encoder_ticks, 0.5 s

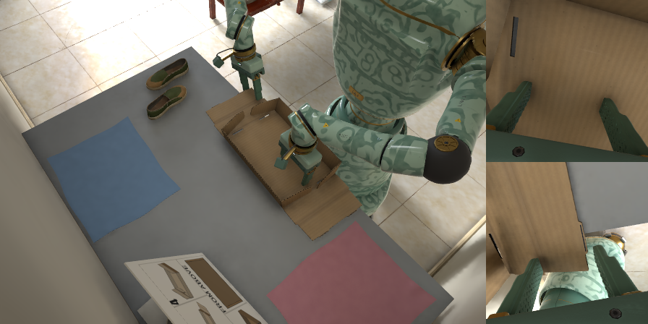R joints 79 65 -83 127 -120 78 -140, 411 -201 9, 1 34 -94, -3 -94 -34, 60. L joints 107 26 -110 103 113 -85 100, 491 94 15, 0 0 -100, -2 -100 0, 80. Torso joints 211. Base. Camera 941 429 926, -33 -41 -85, -80 60 2
2949,2789,1103,3494,677,2932,456,60,3268,2342,802,3218,3335,1081,3189,80,211,0,0,2048

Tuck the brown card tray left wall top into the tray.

2947,2780,1102,3495,670,2933,466,60,3256,2340,799,3211,3322,1088,3185,80,210,0,0,2048
